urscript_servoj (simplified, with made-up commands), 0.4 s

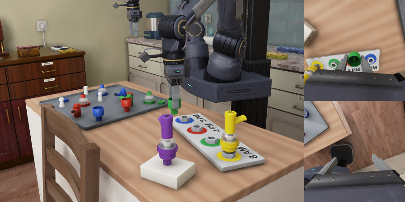R joints 11 -1 9 109 -21 73 4, 351 -294 236, 0 0 -100, 0 -100 0, 110. L joints 39 24 3 86 -20 59 -38, 404 515 111, 0 0 -100, -16 -99 0, 39. Torso joints 535. Base. Camera 707 1430 421, -24 -92 -30, -97 26 -3
right: servoj([0.1973, -0.0220, 0.1580, 1.9025, -0.3634, 1.2657, 0.0735])
right: rq_move(0)
left: servoj([0.6842, 0.4201, 0.0456, 1.5022, -0.3436, 1.0330, -0.6600])
left: rq_move(165)
set_torso([0.535])
set_base([0.000, 0.000, 0.0000])

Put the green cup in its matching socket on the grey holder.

left: servoj([0.8779, 0.4417, 0.0221, 1.3989, -0.2722, 1.0501, -0.9176])
left: rq_move(174)
set_base([0.000, 0.000, -0.0001])
